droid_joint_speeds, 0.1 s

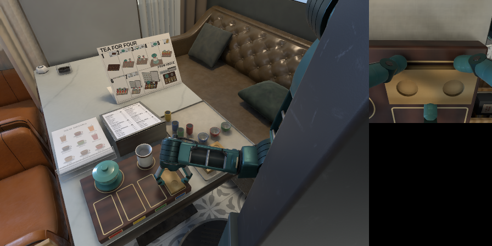R joints -87 -6 97 -39 -82 -101, 162 277 45, -1 0 -100, -98 -19 1, 69, tips 0 -40 152, 34 20 152, -41 24 153. Torso joints 764. Base. Camera -259 191 726, 72 8 -69, 13 -99 2

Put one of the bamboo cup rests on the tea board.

[0.00, 0.01, -0.02, 0.00, 0.00, 0.00, 0.56, 0.000, -0.080, 0.010, 0.080, 0.040, 0.020, -0.080, 0.040, 0.019, 0.000, 0.000, 0.000, 0.00]
